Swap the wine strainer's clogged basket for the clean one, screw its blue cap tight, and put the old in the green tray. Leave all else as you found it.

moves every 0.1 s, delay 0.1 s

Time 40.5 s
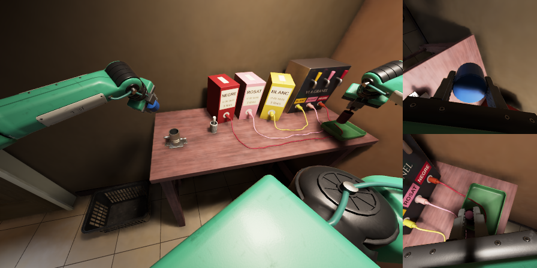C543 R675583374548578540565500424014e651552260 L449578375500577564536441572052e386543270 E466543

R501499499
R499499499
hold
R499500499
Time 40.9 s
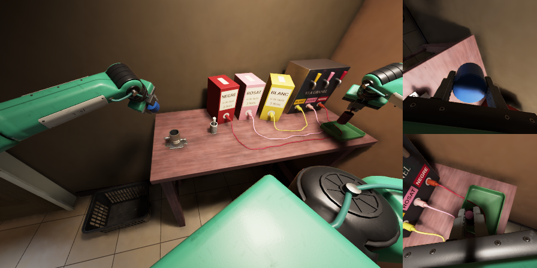C543 R675583375548578540565500424014e651553260 L449578375500577564536441572052e386544270 E466543

R500504499
R501510500
R503518500
R503525501
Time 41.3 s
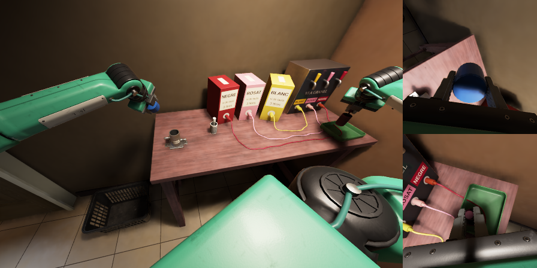C543 R676589375548578540565500424014e651554260 L449578375500577564536441572052e386544270 E466543

R502523500
R501518499
R501511499
R500505499
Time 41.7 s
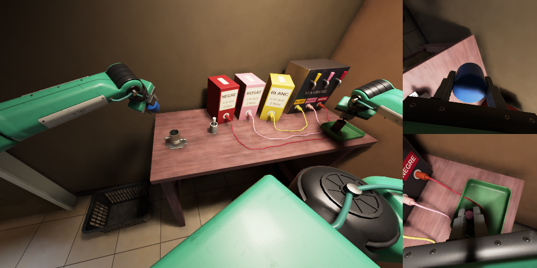C543 R677597375548578540564500424014e651554260 L449578375500577564536441572052e386544270 E466543

hold
hold
hold
R500500499500500500524
R500499499
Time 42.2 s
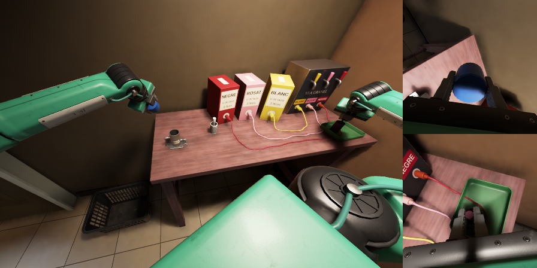C543 R677598376548578541565500424014e651555260 L449578375500577564536441572052e386544270 E466543

R499494498
R497487496
R492477493
R484470493500498500500e500498496
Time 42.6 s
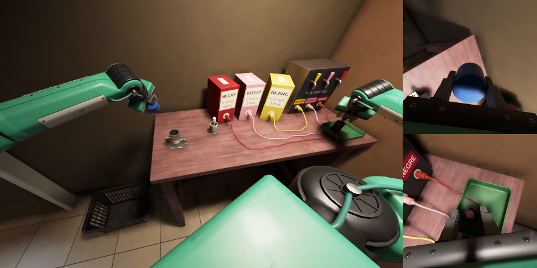C543 R676594375548578541564500424038e651553259 L449578375500577564536441572052e386544270 E466543

R467477496499492500500
R452488500499486500500
R443495502500484500500
R441497503500484501503e500502504
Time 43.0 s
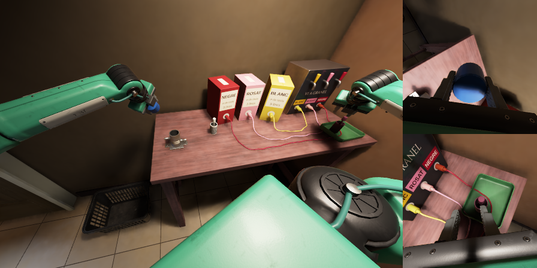C543 R659587374541578547575499434038e651553257 L449579375500577564536441572052e386544270 E466543

R441499503500484501500e500506509
R441500502500486501500
R441499501500487500500
R440499500499488500500
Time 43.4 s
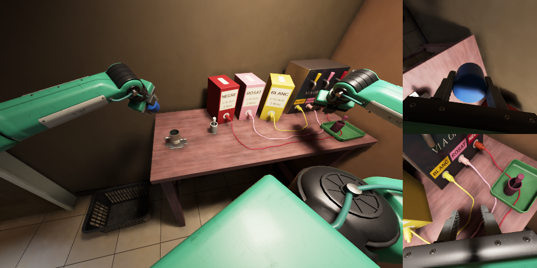C543 R637586376531578554587500450041e651553260 L449578375500577564536441572052e386544270 E466543

R440499500499489501500e500503524
R441500500500489501500
R442499499500489501500
R442499499500489500500
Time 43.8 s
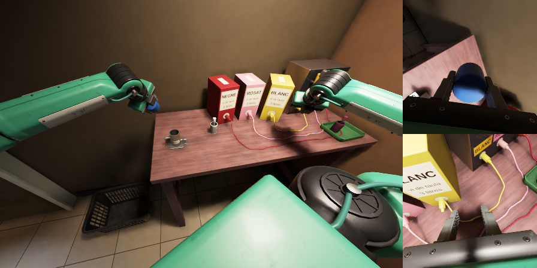C543 R607586377520579558595500468041e651553272 L449578375500577564536441572052e386544270 E466543

R441499498500489500500
R441499497500489501500e492505540
R442499496499489501500
R442499496500489500500
